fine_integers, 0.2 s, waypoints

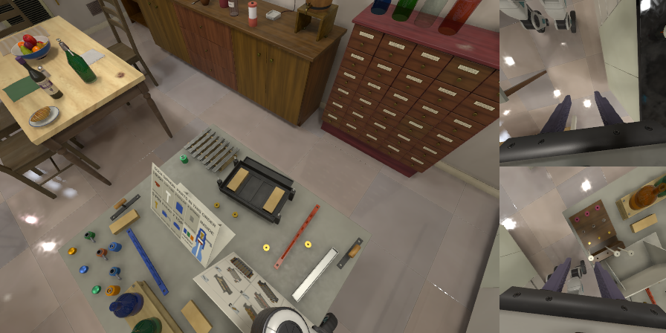R 394 -286 307, 0 0 -100, -37 -93 0, 58. L 394 285 312, 16 2 -99, -14 99 0, 58. Base. Camera 176 -582 986, -25 -44 -86, -83 55 -5
39421,-28566,30726,30841,-5980,58,5762,39401,28499,31162,-2140,29761,120,5760,0,0,0

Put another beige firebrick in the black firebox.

39391,-28627,30714,30852,-5965,18,5762,39400,28400,31162,-2135,29748,100,5760,6067,-205,-752
